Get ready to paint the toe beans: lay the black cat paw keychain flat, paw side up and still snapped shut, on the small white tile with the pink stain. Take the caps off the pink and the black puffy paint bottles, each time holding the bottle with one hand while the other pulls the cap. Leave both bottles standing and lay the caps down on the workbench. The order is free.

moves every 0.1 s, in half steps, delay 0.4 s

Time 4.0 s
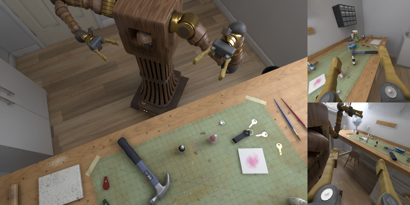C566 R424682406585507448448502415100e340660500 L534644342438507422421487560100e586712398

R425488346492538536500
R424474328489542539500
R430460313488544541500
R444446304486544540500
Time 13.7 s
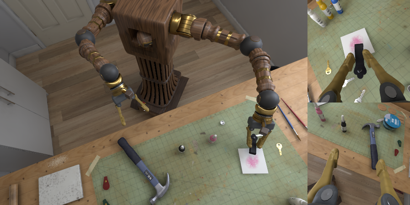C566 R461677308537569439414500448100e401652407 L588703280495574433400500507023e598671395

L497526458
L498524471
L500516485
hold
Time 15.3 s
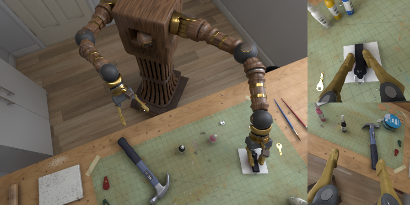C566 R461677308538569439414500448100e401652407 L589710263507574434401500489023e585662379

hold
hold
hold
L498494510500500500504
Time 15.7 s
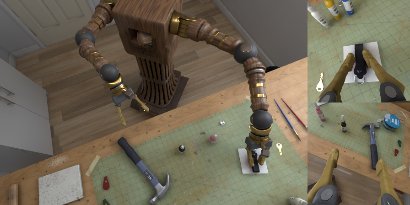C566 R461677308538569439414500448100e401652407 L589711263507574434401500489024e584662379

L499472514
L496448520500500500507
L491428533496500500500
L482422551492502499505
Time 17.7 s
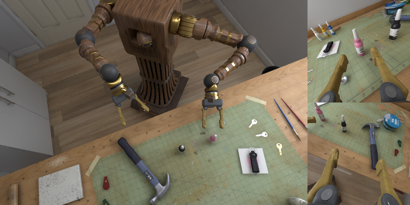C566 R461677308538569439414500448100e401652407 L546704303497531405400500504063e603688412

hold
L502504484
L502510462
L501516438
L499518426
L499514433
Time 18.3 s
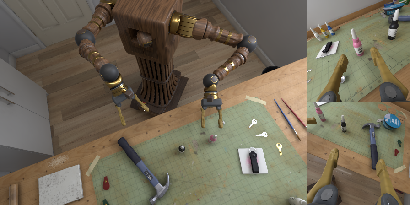C566 R461677308538569439414500448100e401652407 L546704303496531405400500504063e603688411

L500508446
L502502468
hold
hold
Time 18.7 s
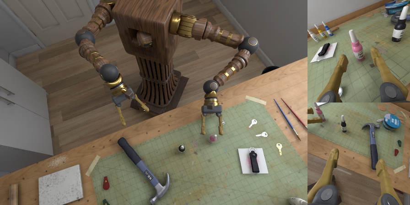C566 R461677308537569439414500448100e401652407 L546707294496531405400500504063e601682404

L504496506500500500460
L504496506500500500460
L504496506500500500460
L504496506500500500466
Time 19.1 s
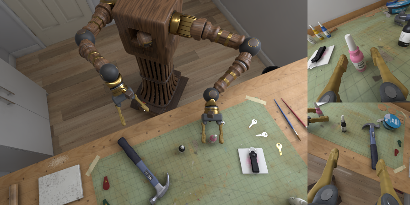C566 R461677308537569438414500448100e401652407 L545708286496531405400500504063e598675397

hold
hold
hold
hold
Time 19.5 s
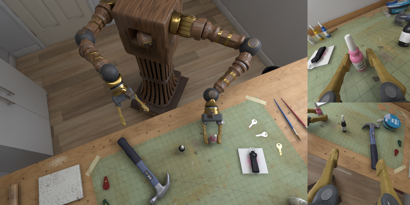C566 R461677308538569439414500448100e401652407 L545708286496531405400500504030e598675397

hold
hold
L506494507
hold
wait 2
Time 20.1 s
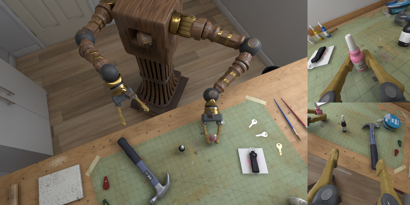C566 R461677308538569439414500448100e401652407 L545708286496531405400500504021e598675397

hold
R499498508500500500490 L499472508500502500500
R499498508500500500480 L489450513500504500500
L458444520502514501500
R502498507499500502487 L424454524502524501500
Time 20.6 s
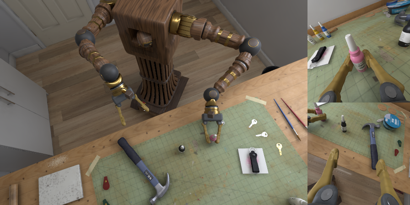C566 R461677308538569439414500448100e401652407 L545708286496531405400500504021e598675397

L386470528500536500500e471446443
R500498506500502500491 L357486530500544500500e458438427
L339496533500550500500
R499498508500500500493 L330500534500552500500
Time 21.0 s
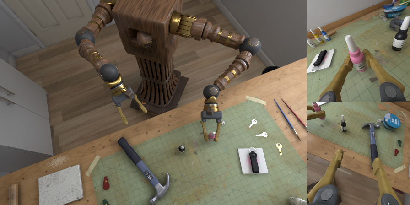C566 R461677308537570439415500448070e401652407 L539701288490531405401500511023e599675397

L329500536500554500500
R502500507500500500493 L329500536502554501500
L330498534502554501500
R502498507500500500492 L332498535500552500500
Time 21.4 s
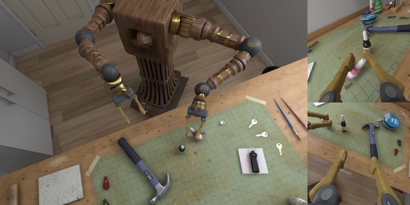C566 R461677308537570439414500449054e401652407 L514699292466531411407500536023e594667389

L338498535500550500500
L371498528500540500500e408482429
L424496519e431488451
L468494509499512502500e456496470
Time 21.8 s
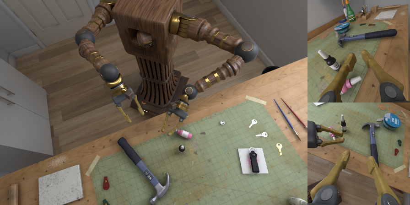C566 R461677308537570439414500449044e401652407 L488700297444531423419500559016e586662380

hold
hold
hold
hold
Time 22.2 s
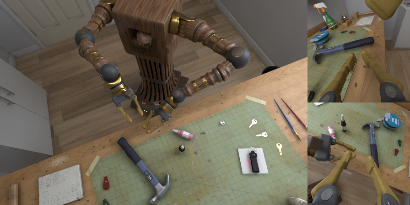C566 R461677308537570439414500448039e401652407 L468700301429532437434500575016e573657370

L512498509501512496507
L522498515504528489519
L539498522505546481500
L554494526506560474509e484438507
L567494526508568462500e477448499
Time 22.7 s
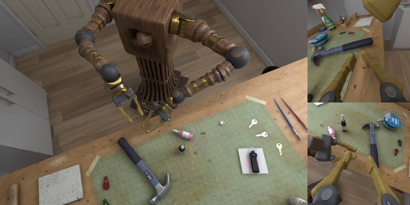C566 R461677308537570439414500448039e401652407 L468700301428531438435499576016e574657370

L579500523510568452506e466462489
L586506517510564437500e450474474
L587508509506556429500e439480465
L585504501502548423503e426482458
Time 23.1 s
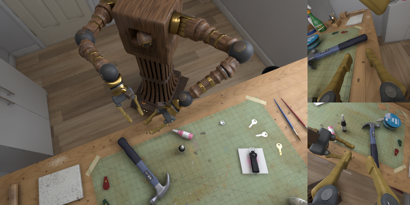C566 R461677309537570439414500448039e401652407 L474700304418540460457503590044e576648374

L584506494499538420500e418484452
L581504487494532416500e411486452
L576502481491526415500e405488452
L575500480487524413500e403494451
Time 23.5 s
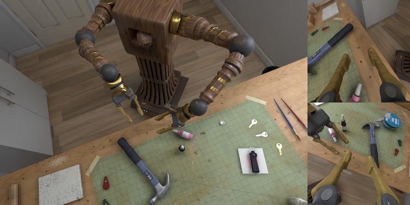C566 R461677308537570439414500448039e401652407 L487701306427568491494507600052e572643373

L573500477487524413500e404504454
L571498479486522415500e408512455
L566498479488520422500e413516459
L553498485490516438500e424518464
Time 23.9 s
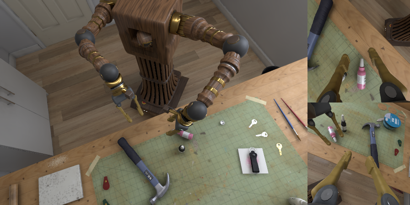C566 R461677308537570439414500448039e401652407 L498701304459591499514508599053e565641370

L539498489492514454500e435516470
L523498496494508472500e446514474
hold
hold
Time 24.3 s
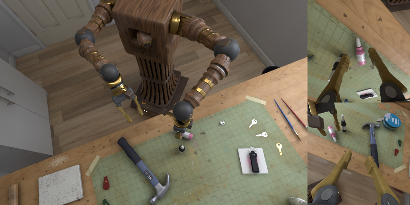C566 R461677308537570439414500448039e401652407 L512701299510599494531503595053e554640365

L503498503
hold
hold
hold
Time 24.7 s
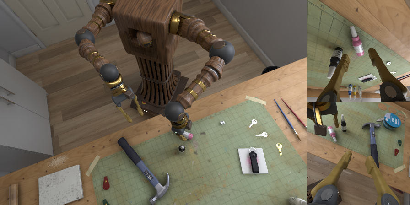C566 R461677308537570439414500448039e401652407 L515701297525596490536500593053e552640364

hold
L500500504
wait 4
L505526504501502498500
L506552502
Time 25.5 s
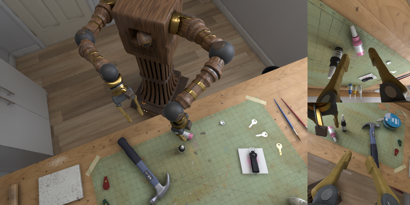C566 R461677308537570439414500448039e401652407 L515701297525596490536500593053e552640364

L507568503
L507562505
L504540506
L502520505
hold
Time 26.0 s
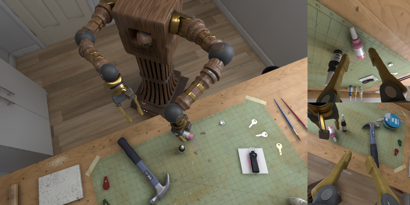C566 R461677308537570439414500448039e401652407 L516708297526596490537500593053e552643363

L502500505500500500469
hold
hold
hold
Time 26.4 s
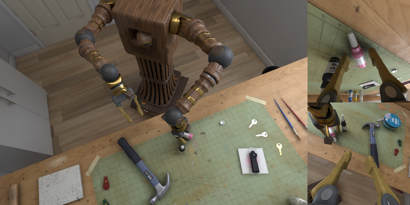C566 R461677308537570439414500448039e401652407 L516713297526596490537500593053e552645362

hold
hold
hold
hold
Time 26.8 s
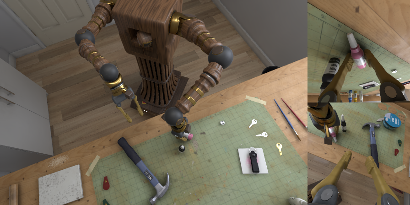C566 R461677308537570439414500448039e401652407 L516714297526596490537500593028e552645362

R502498507500500500493 L502474505
L498452506500500504500
L486438507502496516500
L472444511503492529500
L456462513508486546500
L440478515510482562500
L429490517512478573500
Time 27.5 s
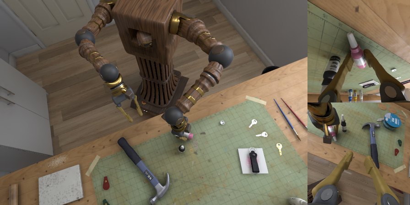C566 R461677308537570439414500448032e401652407 L515709297525596490537500593028e552643363

L424492517512476578500e516540493
L422494519513476581500e517536496
L421490516513476582500e516534498
L419490515510472584500e520534499
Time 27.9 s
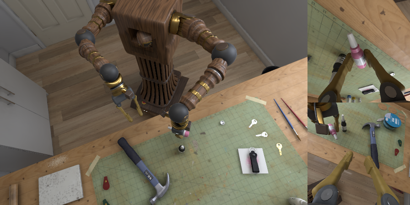C566 R461677308537570439414501448032e401652407 L507703299499600495529505596028e558645365

L419488515506468582500e522536500
L417488514503462579500e525540503
L417486514498456575500e522536504
L416488512495448567500e513530501
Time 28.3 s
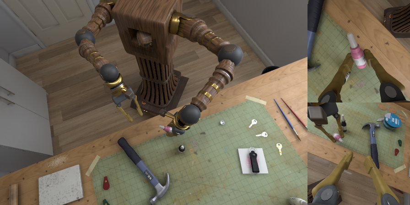C566 R461677308537570439414501448032e401652407 L494703301455589499513507599028e565650367

R500498506497500501500 L418488513493442562500e500526494
L422488512491438555500
L430490513491438546500
L445490513491448533500
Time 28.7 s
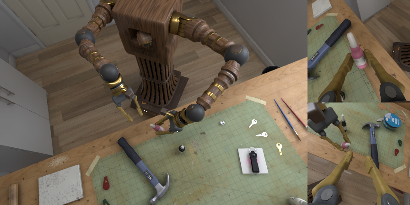C566 R461677308537570439414501448032e401652407 L479701302422561486488506599028e573654370

L461492511491460522500
L479494509495476513500
hold
hold
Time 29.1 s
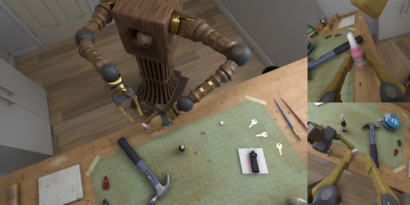C566 R461677308537570438414500448032e401652407 L466700303417535456453502588028e571652370

hold
hold
hold
hold
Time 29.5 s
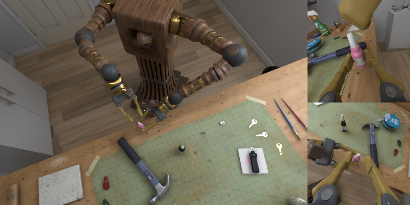C566 R461677308537570438414500448032e401652407 L462699304422528444441500581028e568651368

hold
L501494503
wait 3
R509518493
R519540479
R520556476
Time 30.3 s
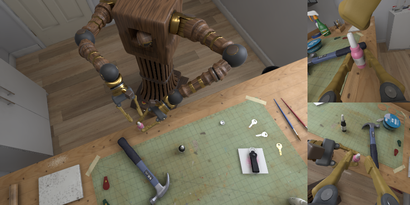C566 R461677308537570438414500448032e401652407 L462699304422527444441500581028e568651368

R517554483
R509536495
R504518501
hold
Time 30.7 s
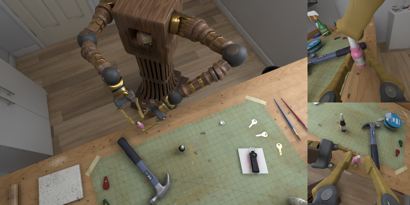C566 R463682305537570439415500448032e405655406 L462699304422527444441500581028e568651368

R501500509500502500468
hold
hold
hold
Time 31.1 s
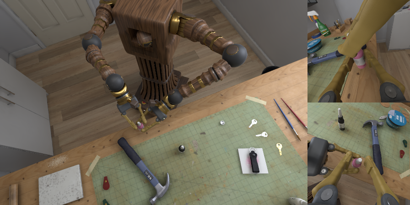C566 R464687303537570439415500448032e408658405 L462699304422527444441500581028e568651368

hold
hold
hold
hold
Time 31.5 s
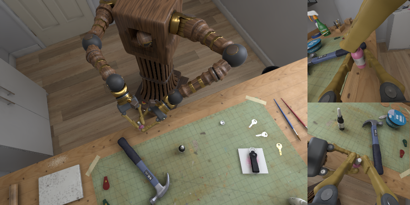C566 R464687303536570438414500449012e407658405 L462699304422528444442500581028e568651368

R503492510
R503486510
R502478512
R502474512
R502462512
R499456513
R498456510
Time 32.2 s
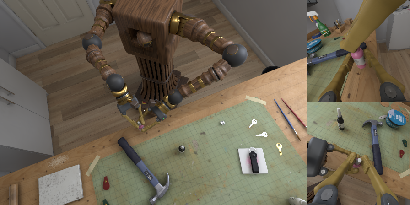C566 R464687303536570438414499449012e408657405 L462698304422527444441500581027e568651368

R500458511
R500468511
hold
hold
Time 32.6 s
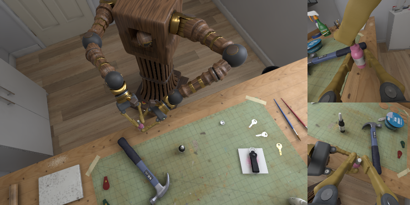C566 R464681303537570438414500449012e409654405 L462699304422527444441500581028e568651368

hold
hold
L525496501500492500500
R498500510 L552496495500484500500
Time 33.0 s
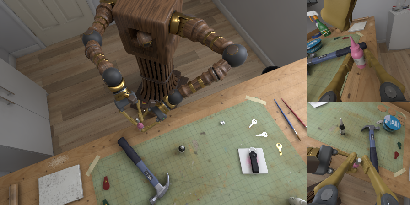C566 R464677303537570438414500449012e410652406 L462699304422527444441500581028e568651368

R497508507 L589496488500472500500
R494520504500504500500 L617496482500464500500e543510528
R487536499500508500500 L640496478498456499500e557532535
R482548497500510500500 L653496477500452500500e569552544
R477562493500512500500 L660496477501452498500e565566547
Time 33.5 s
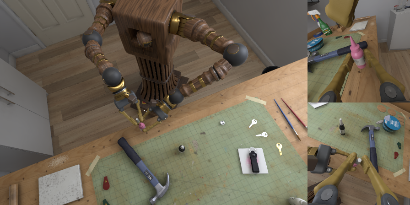C566 R464677303537570438414500449012e410653406 L466699303425527440437500578028e572650371

R475572492501514498500 L661496478501450498500e560566550
R473582492501516498500 L662496476501450498500e550562548
R475584492500514500500 L664496477500450500500e535550542
R478584496500512500500 L664496477500450500500
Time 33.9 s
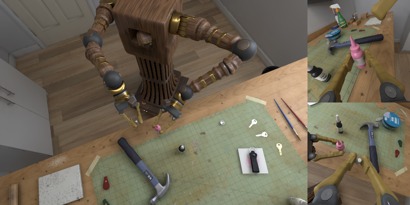C566 R462682302535570438412500452012e410655405 L485699299439527425423500563028e582655378

R483580500500510500500 L663496480500450500500
R488570504 L654498481500452500500
R493558506 L638504483500458500500
R496546509 L606520488500468500500
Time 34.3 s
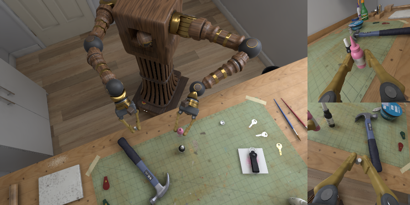C566 R458697298530570435409501460012e408663404 L515698294465527410407500537028e596670393

R500532511 L571536494500478500500
R499524513 L539542500
R499516513 L518538503500494500500
R499508513 L507524505
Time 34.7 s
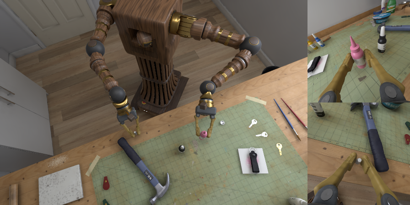C566 R456708297528570434407501463012e408668404 L536699291487528405401500514028e599676399

hold
hold
hold
hold
